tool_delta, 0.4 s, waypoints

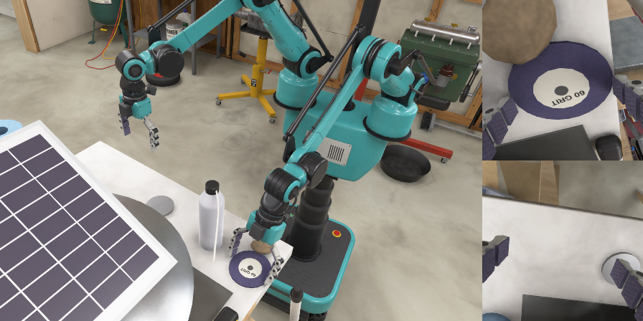R -263 718 938, 1 100 -1, 80 -1 -61, 116. L 82 840 581, -22 94 -26, 76 0 -65, 110. Camera 1809, 4 63 77, 100 -7 0

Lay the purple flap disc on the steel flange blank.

R508483491501500500500 L500501502500500500492
